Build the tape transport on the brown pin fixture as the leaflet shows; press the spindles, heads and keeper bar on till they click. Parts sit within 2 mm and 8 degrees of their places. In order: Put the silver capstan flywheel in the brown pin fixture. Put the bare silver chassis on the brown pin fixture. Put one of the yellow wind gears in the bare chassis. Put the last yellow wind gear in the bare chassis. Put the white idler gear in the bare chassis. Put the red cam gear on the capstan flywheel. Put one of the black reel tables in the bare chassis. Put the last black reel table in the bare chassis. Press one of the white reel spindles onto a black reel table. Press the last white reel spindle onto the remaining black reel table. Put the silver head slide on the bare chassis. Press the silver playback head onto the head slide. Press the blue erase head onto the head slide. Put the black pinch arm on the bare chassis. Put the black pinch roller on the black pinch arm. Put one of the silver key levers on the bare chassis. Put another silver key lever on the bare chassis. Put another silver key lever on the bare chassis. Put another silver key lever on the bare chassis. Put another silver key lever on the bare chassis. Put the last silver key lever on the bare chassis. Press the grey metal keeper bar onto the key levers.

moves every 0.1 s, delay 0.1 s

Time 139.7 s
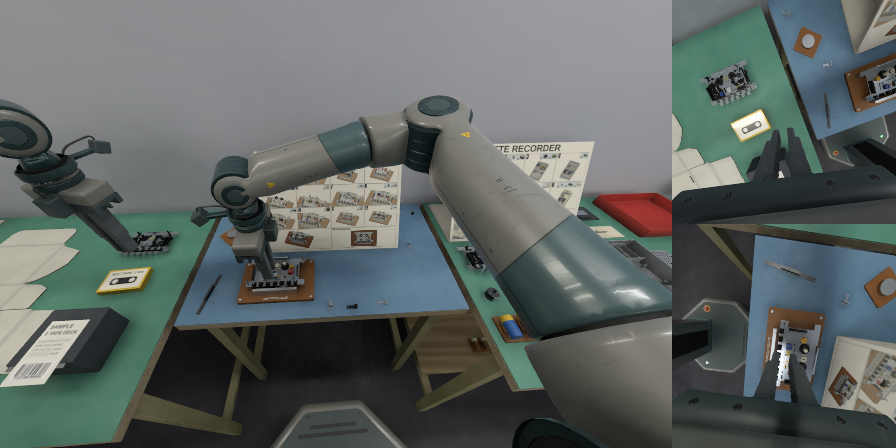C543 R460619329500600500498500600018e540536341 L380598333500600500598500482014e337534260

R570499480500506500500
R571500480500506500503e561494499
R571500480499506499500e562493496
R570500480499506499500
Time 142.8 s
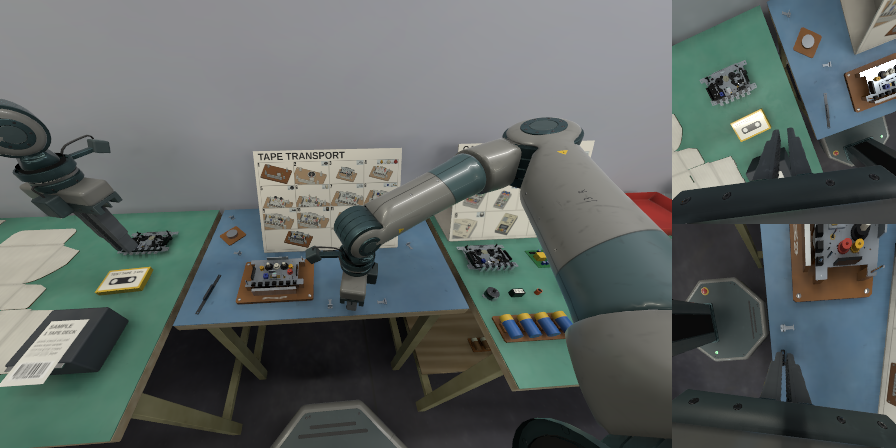C543 R509634315500600500517500599008e586544339 L380597333500600500598500482014e336534260

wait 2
R501489499
R501477499
R497464501
R491459503
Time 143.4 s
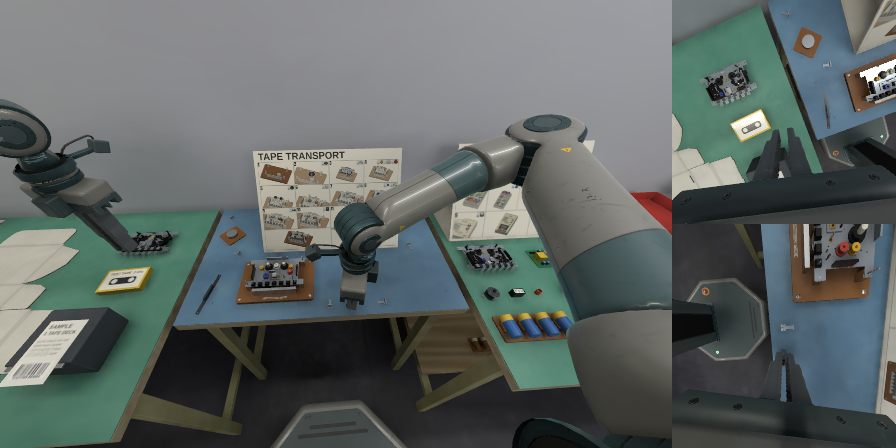C543 R509631315500600500517500599008e587542339 L380597333500600500598500482014e336534260

R473465510500499500500e476473502
R455476516500498500500
R440486522500497500500
R434492524
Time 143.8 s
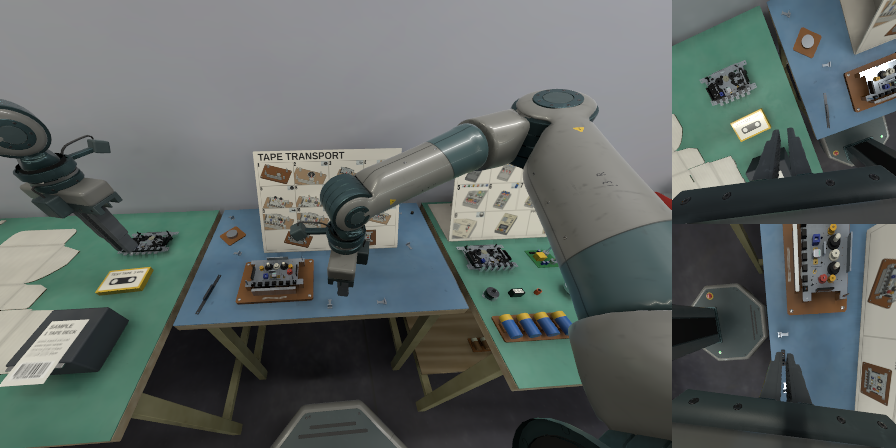C543 R498619319501600500515500599008e575533340 L380597333500600500598500482014e336534260

R435494524501497501500
R439496522501497501500
R450498518
R463502514501498501500
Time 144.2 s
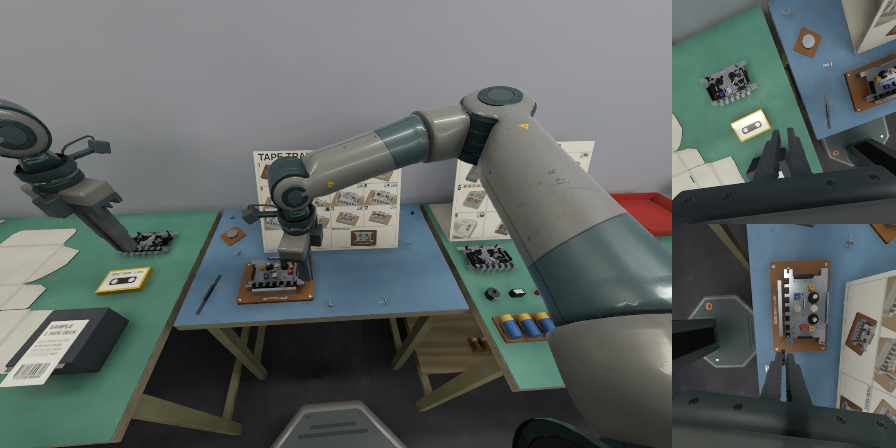C543 R476617328501600499512501599008e556534342 L380598333500600500598500482014e336534260

R479508508
R492513503
R499511501
R501506500
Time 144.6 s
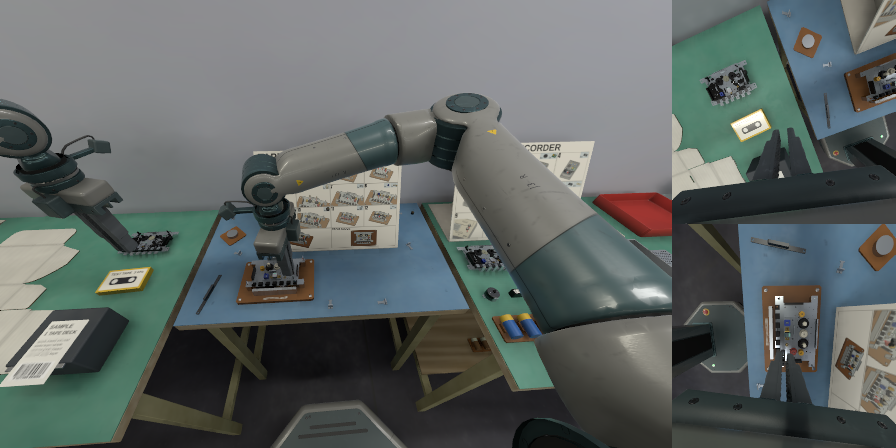C543 R468620331501600500511500599008e551537342 L380598333500600500598500482014e337534260

hold
hold
hold
hold
hold
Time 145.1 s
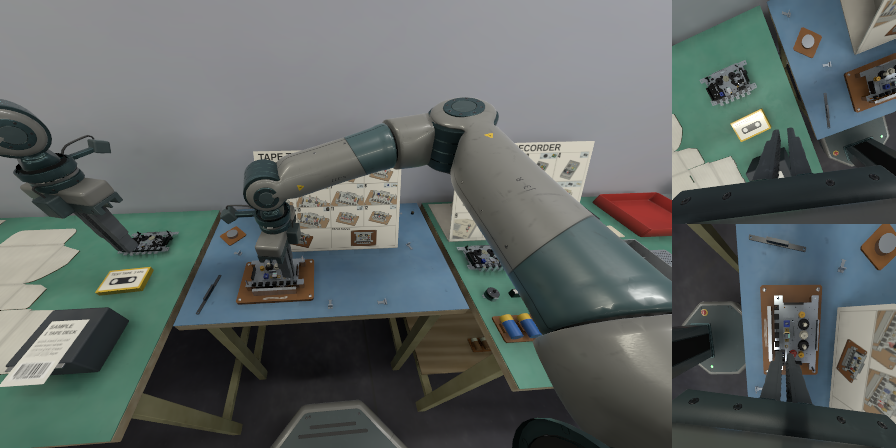C543 R468621331500600500511500599008e551538342 L380598333500600500598500482014e336534260

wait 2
R501500499
R501502499
R501504499
R500505499e497502500
R500506499e497502500
R501506499
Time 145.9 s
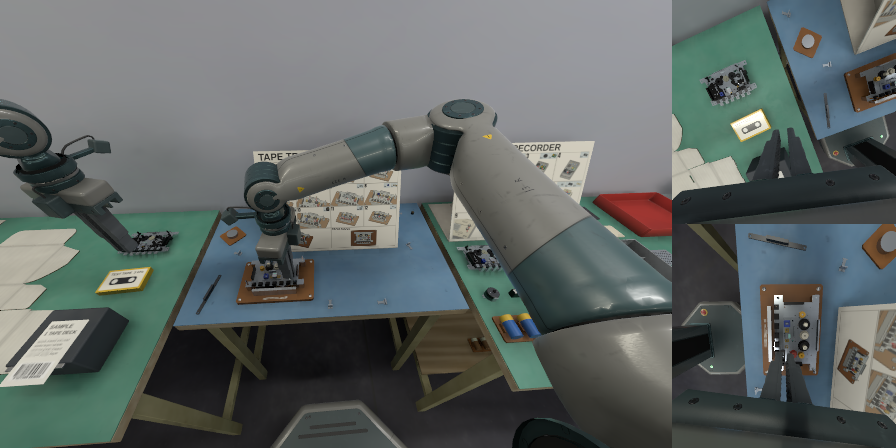C543 R468623331500600500511500599008e550538342 L380598333500600500598500482014e336534260

R501506499
R501505499
hold
hold
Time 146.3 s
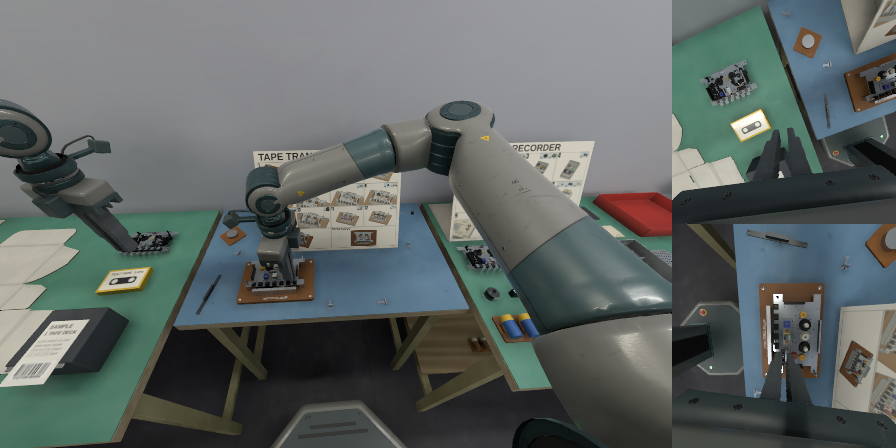C543 R468625331500600500511500599008e550539342 L380598333500600500598500482014e336534260

hold
R501499499500499500510
R501499499500499500503
hold
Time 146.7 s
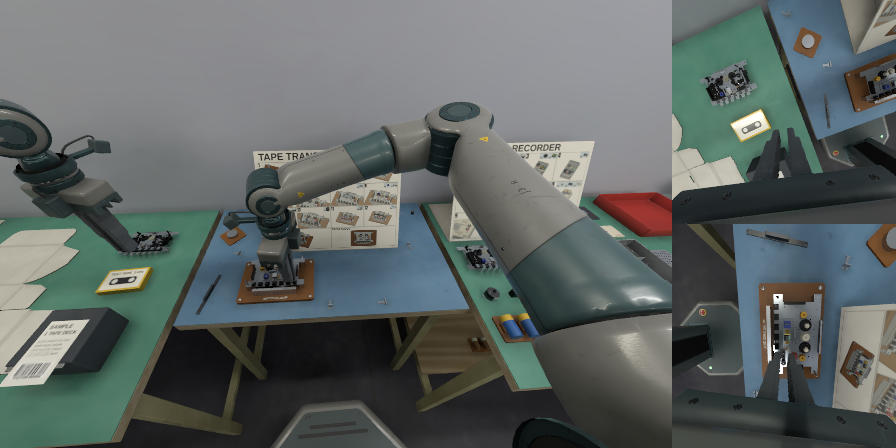C543 R468625331500600500510500599018e550539342 L380598333500600500598500482014e336534260

hold
hold
hold
hold
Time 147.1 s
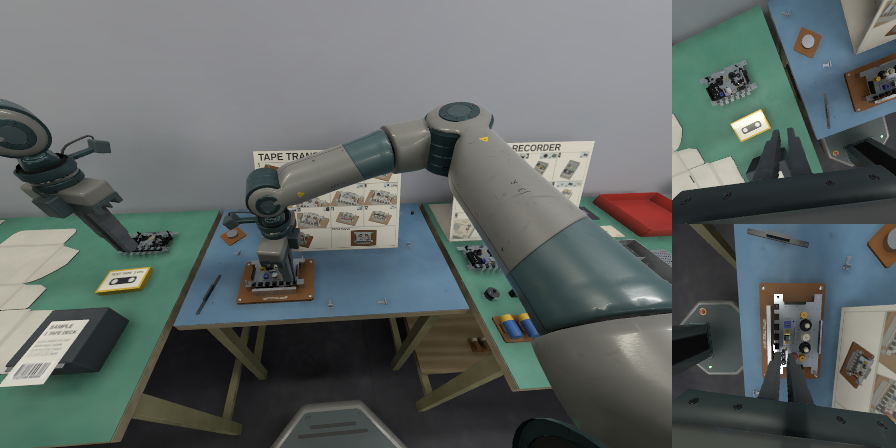C543 R468625331500600500510500600011e550539342 L380598333500600500598500482014e337534260

R502487499
R507477501500499501500
R525475506500495501500
R546483512500490500503
R562491517500485500500
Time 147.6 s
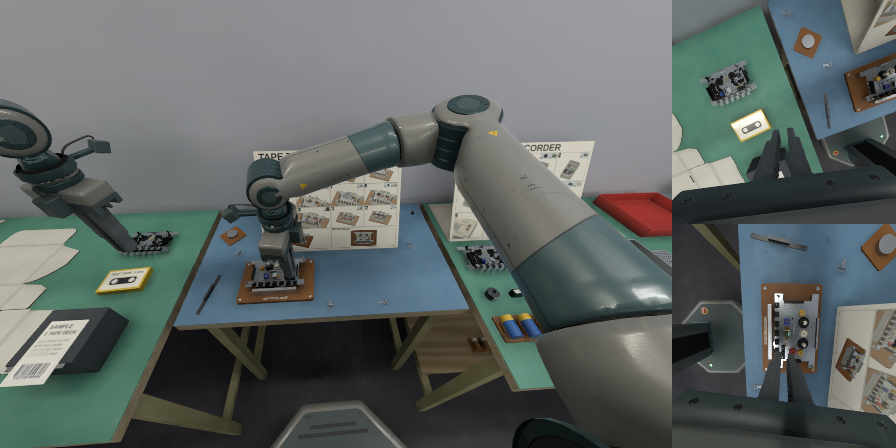C543 R473619332500600500506500600011e559535342 L380598333500600500598500482014e337534260

R570496519500483500500
R572499519500482500500e571499490
R573499519500483499500e571500486
R572499519500483499500e570501482
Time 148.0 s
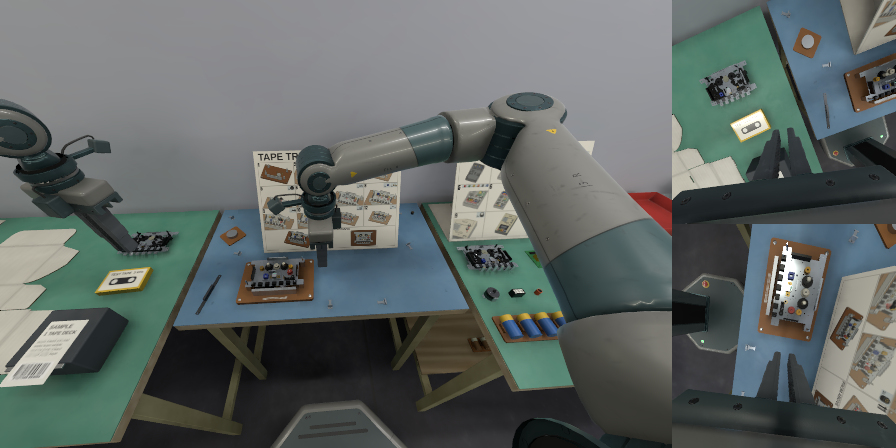C543 R496618339499600500486500599014e583535339 L380597333500600500598500482014e336534260

R573499519500483499503e567506479
R573500519500482499500e566505475
R573500519500482500500e564506471
R573500519500482500500e560504468
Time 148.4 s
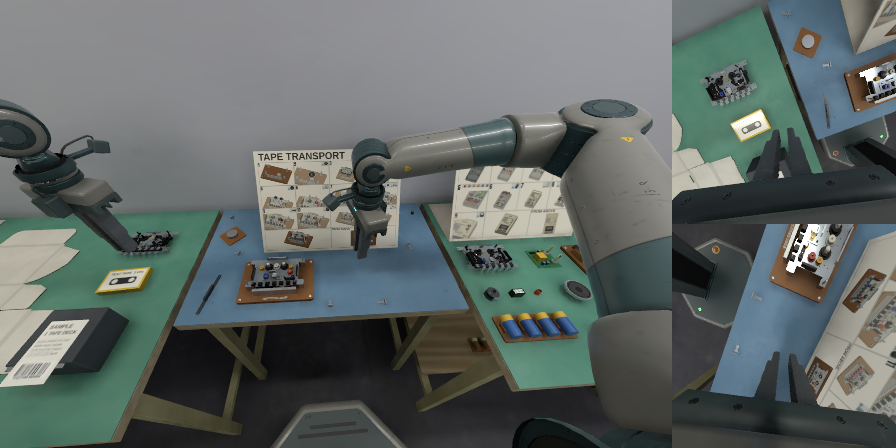C543 R518618345499600500468500595017e602536333 L380598333500600500598500482014e336534260

R573499519500483499500
R572499519500483499500
R572499520500482499503
R571500523500482500500
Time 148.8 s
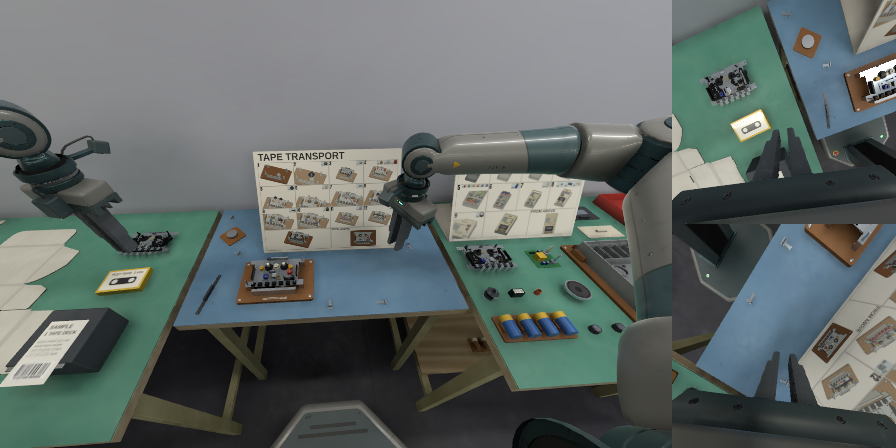C543 R546618352499600500447499585019e626539317 L380598333500600500598500482014e336534260

R568500528500481500500
R554500540500480499500e513503488
R538499554501480499500e495501505
R518499566501480499500e476501523
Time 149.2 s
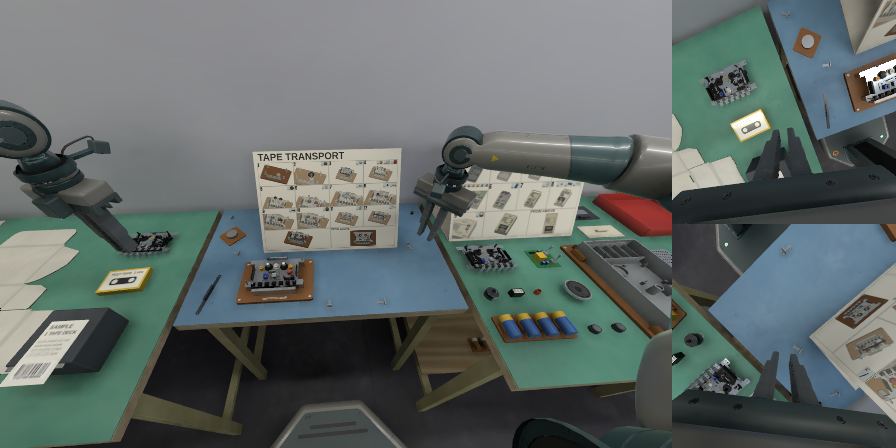C543 R566618361499600500431499572020e634541310 L380597333500600500598500482014e336534260

R505499572501481499503e464501532
R497499570501483499500
R495500565501485499500
R495503553502487500500
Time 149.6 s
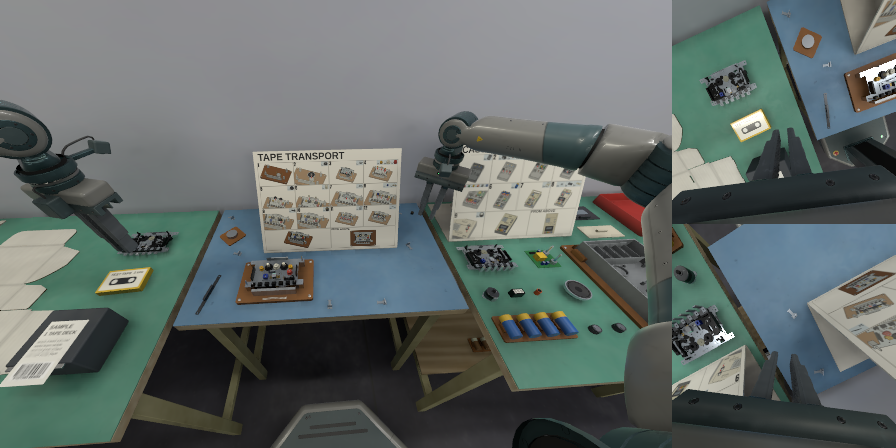C543 R571618387499600499415500553023e621541321 L380598333500600500598500482014e336534260

R495508541502490500500
R497515528502493499500
R497520518501496499500
R498523509
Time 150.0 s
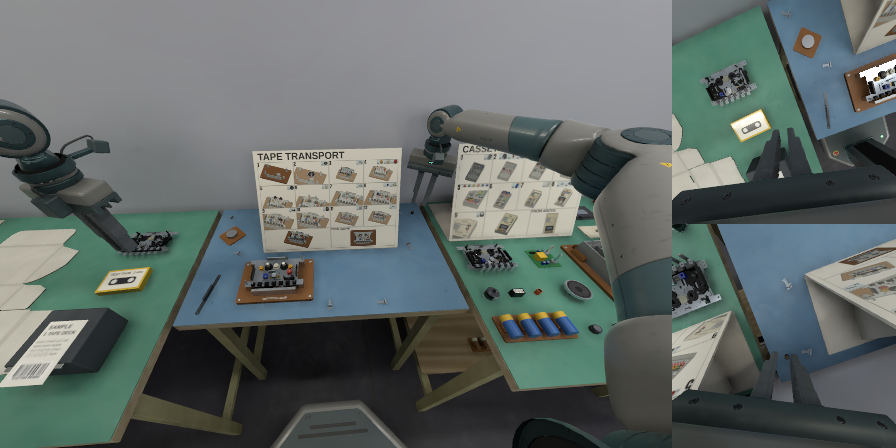C543 R571621401500600499409500542023e612545328 L380597333500600500598500482014e336534260

R499523504501499500500
R499521501
R500519499
R500512499
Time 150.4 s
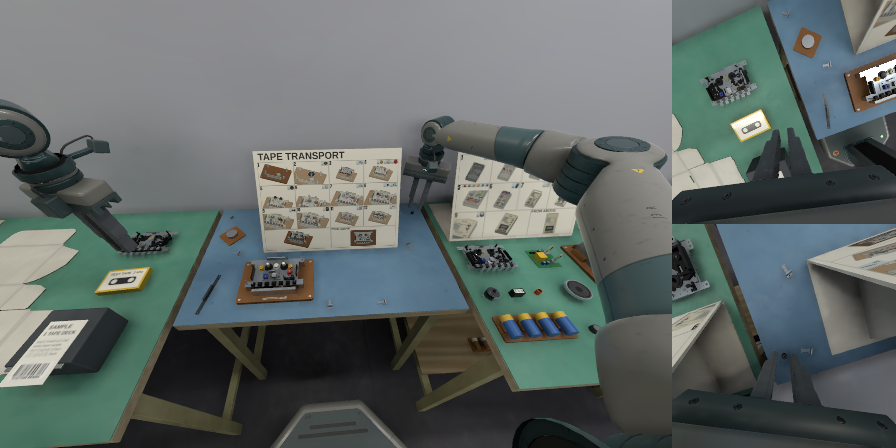C543 R570629403500600499409500541023e611548329 L380597333500600500598500482014e336534260

hold
hold
hold
hold
hold
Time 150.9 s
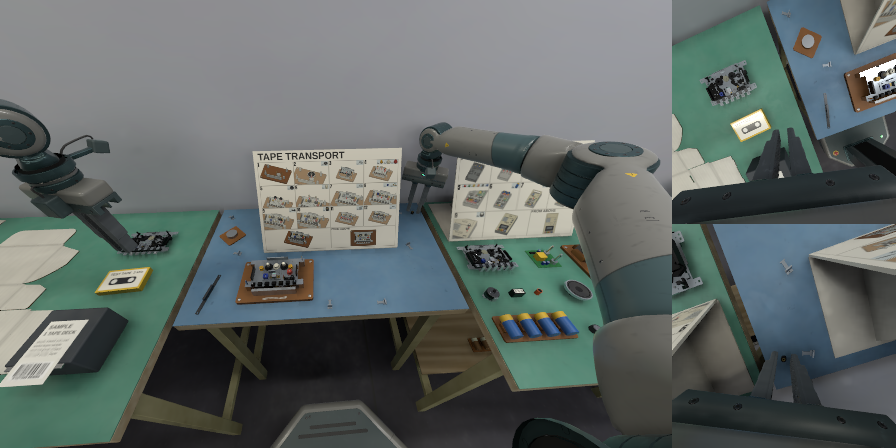C543 R570632403500600500409500541023e611550329 L380597333500600500598500482014e336534260

hold
R500499499
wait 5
R500503500
R501507500500500500495
R501510500
R501509500
hold
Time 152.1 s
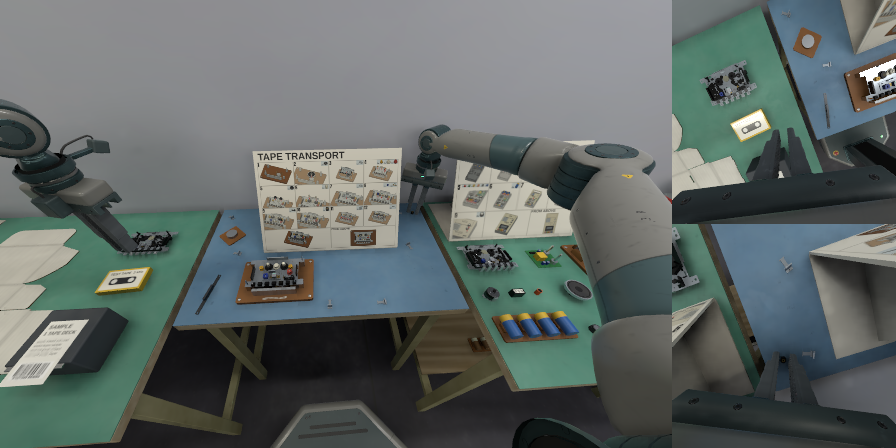C543 R570634403500600500409500541018e610552329 L380597333500600500598500482014e336534260

hold
hold
R501499499500500500482
hold
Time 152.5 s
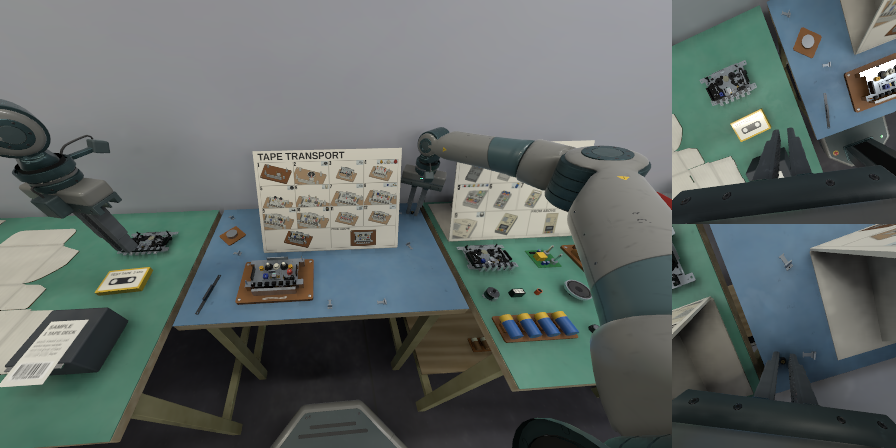C543 R570635403500600500409500541009e610552329 L380597333500600500598500482014e336534260

hold
hold
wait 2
R500488498
R501476498
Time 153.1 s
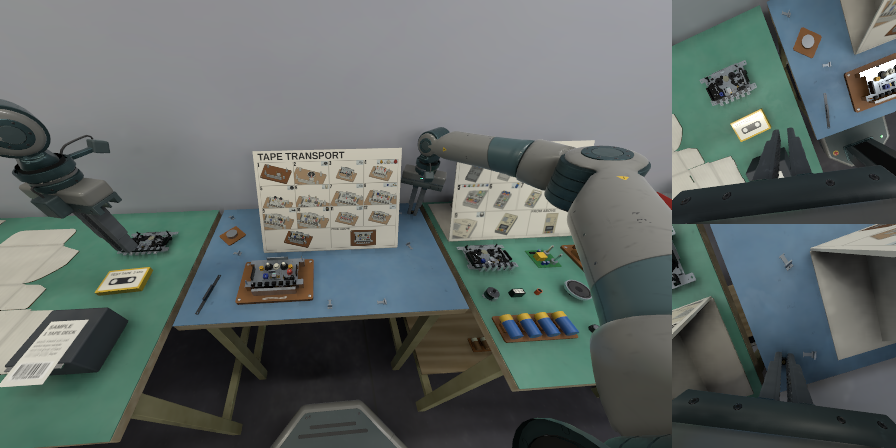C543 R570635403500600500409500541010e610552329 L380597333500600500598500482014e336534260

R501464496501501500500
R501461492500502500500
R501468483500505500500e510482494
R502478475499508500500e516486489
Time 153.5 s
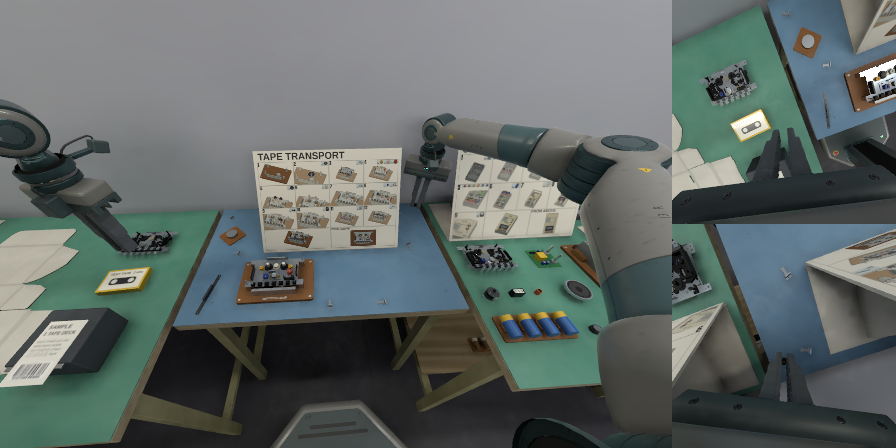C543 R570623401500600501410500544010e613545327 L380597333500600500598500482014e336534260

R503489462499512500500e525490483
R504495451499516501500e532492477
R505498439500520501500e538494471
R504499431499524501500
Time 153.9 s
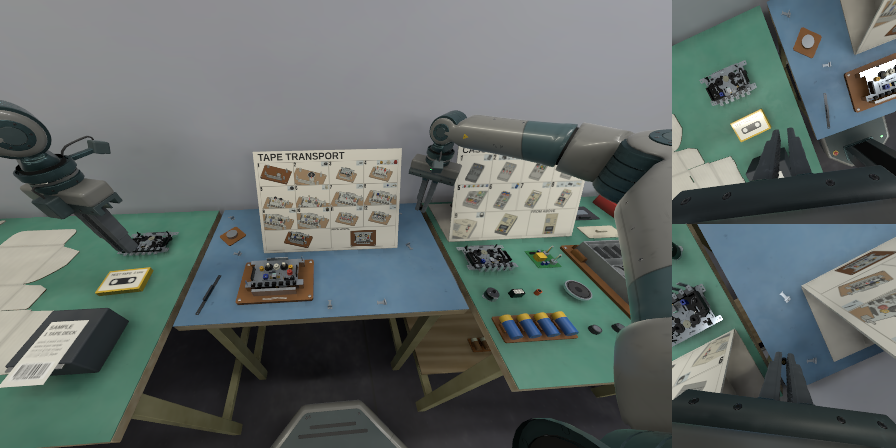C543 R571620386500600501419500559010e624542319 L380598333500600500598500482014e336534260

R498499426499526501500
R489499428499528500500
R471499438499529500500
R452499452499529500500
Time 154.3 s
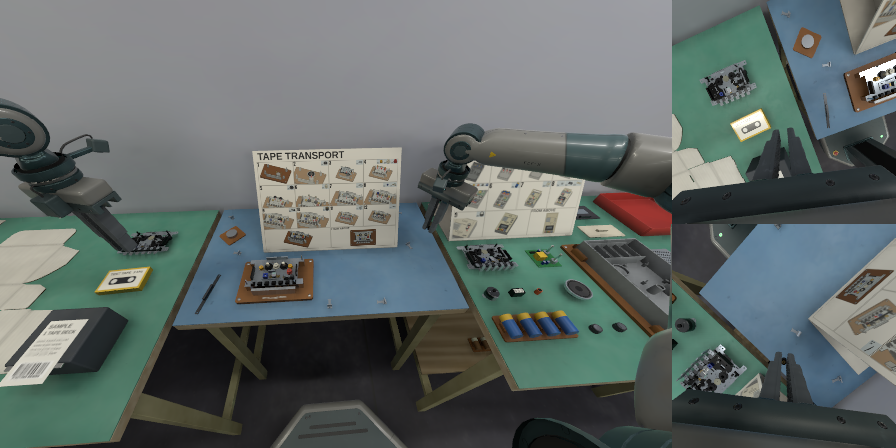C543 R569620365500600501439499579010e633541311 L380597333500600500598500482014e336534260

R438498465499528501500e471493526
R430498474499526501500e458491535
R428498478499526501500
R427498478499525501500
